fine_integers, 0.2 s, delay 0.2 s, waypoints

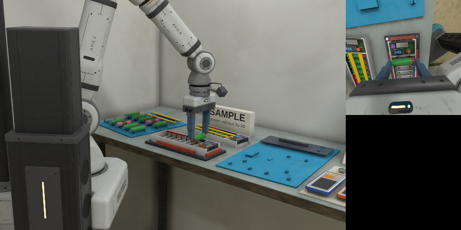R 217 -341 886, 0 0 -100, -81 59 0, 64. Camera -1035 -352 1257, 97 7 -25, 8 -100 1
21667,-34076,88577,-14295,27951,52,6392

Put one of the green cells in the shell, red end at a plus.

21670,-34077,86777,-14298,27949,51,3959
